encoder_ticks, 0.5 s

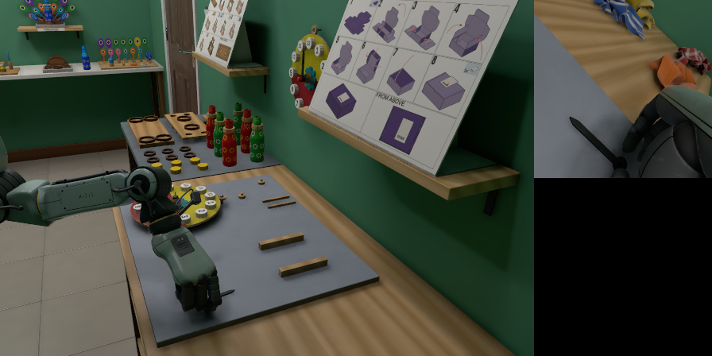R joints 66 1 104 -25 -77 42, 215 -478 18, 0 0 -100, -31 -95 0, 12, tips 22 35 129, 23 78 131, 8 53 89, -14 48 79. Torso joints 666. Base. Camera -303 -932 610, 79 45 -42, 51 -86 2
2802,2064,3228,1769,1173,2522,12,22,35,129,23,78,131,8,53,89,-14,48,79,666,0,0,2048

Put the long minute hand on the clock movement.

2802,2062,3225,1768,1178,2524,5,22,40,129,24,73,131,8,53,90,-14,49,79,666,0,0,2048
